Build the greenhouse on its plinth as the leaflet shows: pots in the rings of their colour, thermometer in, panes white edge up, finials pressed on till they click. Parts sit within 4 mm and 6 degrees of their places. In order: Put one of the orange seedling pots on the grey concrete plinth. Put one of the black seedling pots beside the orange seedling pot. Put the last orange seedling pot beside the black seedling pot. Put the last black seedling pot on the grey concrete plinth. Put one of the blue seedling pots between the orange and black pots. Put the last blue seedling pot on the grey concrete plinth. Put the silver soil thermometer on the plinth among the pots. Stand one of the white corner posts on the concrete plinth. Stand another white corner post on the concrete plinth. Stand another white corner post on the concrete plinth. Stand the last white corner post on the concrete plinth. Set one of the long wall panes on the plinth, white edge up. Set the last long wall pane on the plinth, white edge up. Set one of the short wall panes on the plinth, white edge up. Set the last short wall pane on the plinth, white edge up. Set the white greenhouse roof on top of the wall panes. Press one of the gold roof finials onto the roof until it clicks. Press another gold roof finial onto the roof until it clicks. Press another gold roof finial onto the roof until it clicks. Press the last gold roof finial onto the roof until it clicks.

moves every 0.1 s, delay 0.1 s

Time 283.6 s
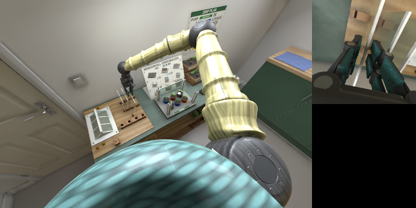C553 R443669403496600497413495450020e549556388 E475553

R500505500500500501500
hold
hold
R500500499500500500480
hold
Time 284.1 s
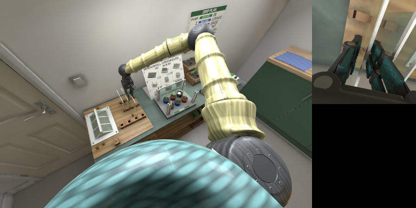C553 R442671403495600497413494450020e550557388 E475553

R500500500
hold
R500498500
R501491500
R500480500
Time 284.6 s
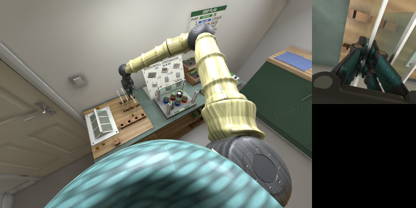C553 R443671403495600497414494450004e550556387 E475553

R501465500e508482497
R504454499e514476495
R510449498500502500500e519475494
R517449497500504499500e525473492
R525452496500506499500e531474490
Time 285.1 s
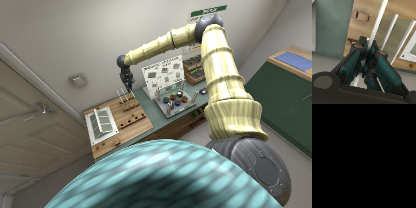C553 R446650403495600498412494452004e559544385 E475553

R532457494499509499500e537476488
R538462493499513499500e542478486
R541466493499516499500e543482485
R543473493499518499500e544486484
R542478493499518499500e542489483
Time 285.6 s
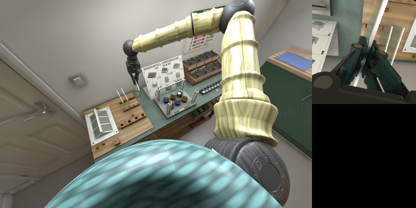C553 R465629400495600499404495473004e581533377 E475553

R540482493499518499500e539491483
R538485493499519498500e538493483
R537487493500519498500e535495483
R536490493500519499500e534499483
R535490494499519499500e534501483
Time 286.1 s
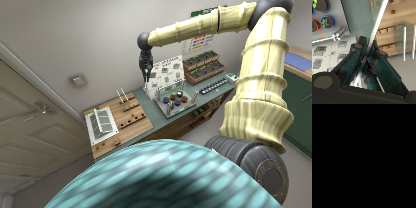C553 R486621396496600500400496507004e602530367 E475553

R535491494499519499500e531503483
R535493494499519498500e531503482
R534493494500519498500e531505482
R534493494500519499500
R534494493499518499500
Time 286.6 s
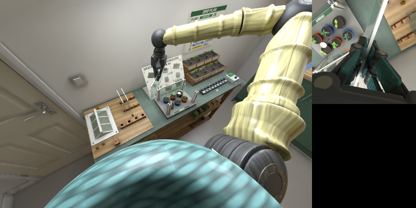C553 R504617393497600501409497541004e620533357 E475553

R536494493499518499500
R537495493500519498500
R538496493500519498500e535520476
R540497493499519499500
R544499492499519499500
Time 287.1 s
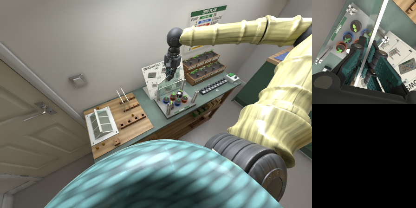C553 R524615389499600501428498569004e638542344 E475553

R548502492499518498500
R548508491500516498500
R543516492500513499500
R529524494499508499500
R516528497499504499500
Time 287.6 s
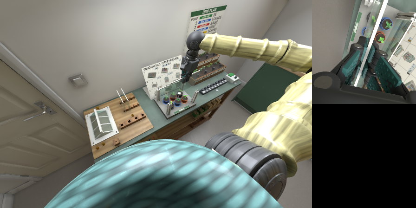C553 R548619386499600501451499587004e655563328 E475553

R506523499
R501516499
R499506498
R499501498
R499499499
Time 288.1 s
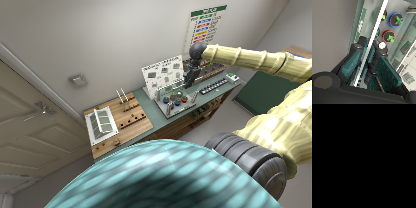C553 R551628385500600500452500588004e656566327 E475553

hold
R499500500
R499503500500500499500
R499507499
R499508499
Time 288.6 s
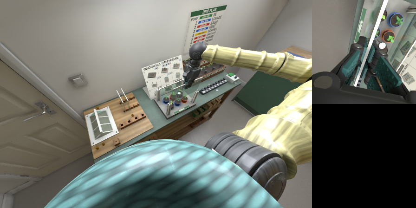C553 R551630385501600500452500588004e656565328 E475553

R500507499
R500506499
R499506499
R499503499
hold
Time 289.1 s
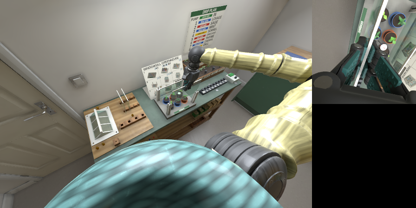C553 R551634385501600500452500588004e655566328 E475553

hold
hold
hold
R499498499
hold
hold
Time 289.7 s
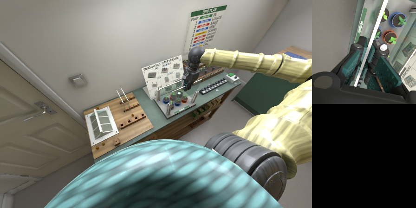C553 R551634385501600500452500588004e656566328 E475553

hold
R500507499
R500516499
R499527500
R499535500
R500539500
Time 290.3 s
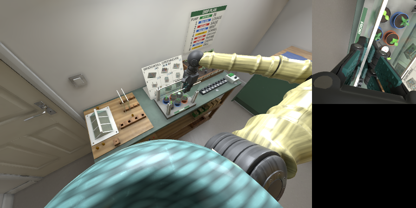C553 R551643385501600500452501588004e654566329 E475553

R501539499
R501536499e497502506
R500532499501500500500
R499524499
R499516500
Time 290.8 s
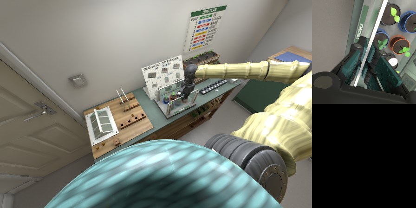C553 R551662385501600500452500588004e651565334 E475553

R499511499
R499507499
R500503499
hold
R500503500
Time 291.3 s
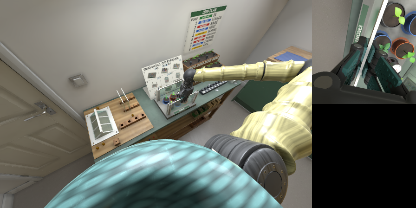C553 R551666385500600500452500588004e651565335 E475553

hold
R500503500500500500514
hold
hold
hold
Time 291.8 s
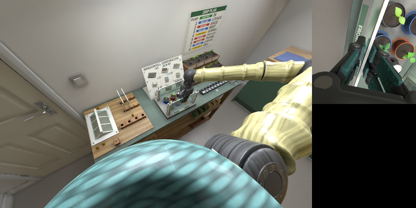C553 R551667385500600500452500588020e651565335 E475553

R499497499
R499489499
R499480499
R497467500
R492457500
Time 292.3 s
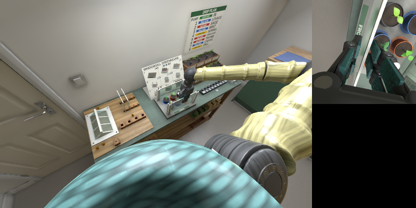C553 R551661385500600501452500588020e653566332 E475553

R478458501500496499500
R464465501500491499500
R453477502499486499500
R448486502499483500524e457462540
R449494502500481500500e456470538
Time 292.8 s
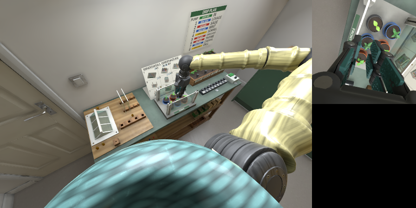C553 R535644385501600500440500580020e638549346 E475553

R453498501500481501500
R456501501500481501500
R457503502500480501500
R458503502500480501500e460489525
R460504501500480501500e463493522
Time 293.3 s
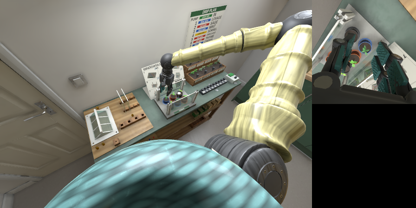C553 R510644387501600501415501553044e615538363 E475553

R462505501500481501500e462497521
R463506501500481501500
R462506501500481501500
R462506501500481500500
R462506501500481500500e463502516
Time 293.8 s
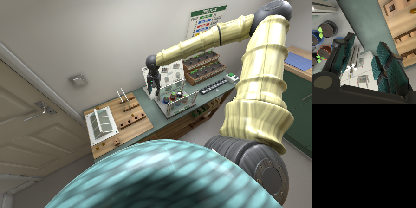C553 R490646387501600500402501520044e593535373 E475553

R462506501500481501500e465506515
R462507501500481501500e464505514
R461507501500481501500e462503512
R458508501500481501500e460504511
R455507502500481501500e458507511
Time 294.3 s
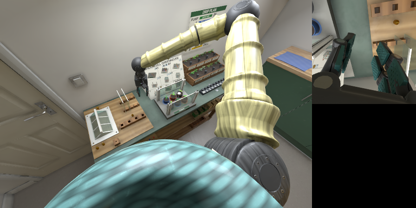C553 R469650388501600500401501484044e572537380 E475553

R451507501500481500500e454509511
R450508502501482501500e453510509
R455508502501485501500e458509506
R463507501500489501500e465509504
R473504500500494501500e475508503
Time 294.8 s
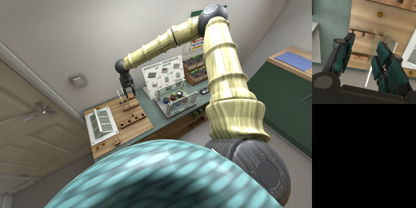C553 R445654389501600500411501454044e549542385 E475553

R482502500501497501500
R492501500
hold
R500500500500500500500
hold
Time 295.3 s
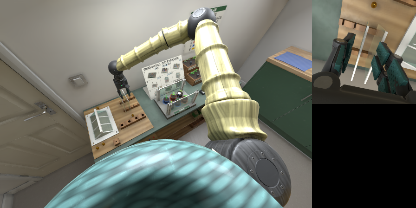C553 R438656390500600500413500450044e545543385 E475553

hold
hold
R501499500
hold
R501499501
hold
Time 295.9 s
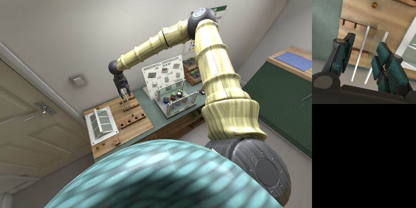C553 R439655390500600500413500450044e545543385 E475553

hold
hold
R496501508500500501476
R493504516499500502500
R491511519498500503500e498518504
R490519517498500504500
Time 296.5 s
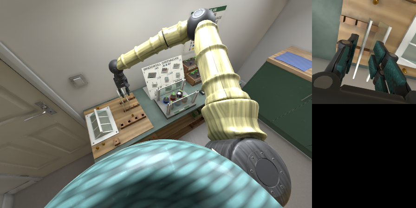C553 R437656395498600499413498450020e544547386 E475553

R493527510
R496531502e493519503
R498526498
R500517499
R500507500
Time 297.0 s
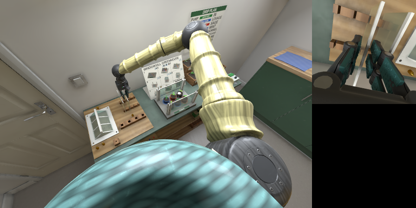C553 R434670398496600498413495450020e541555387 E475553

hold
hold
R500500499500500500480
hold
R500500500
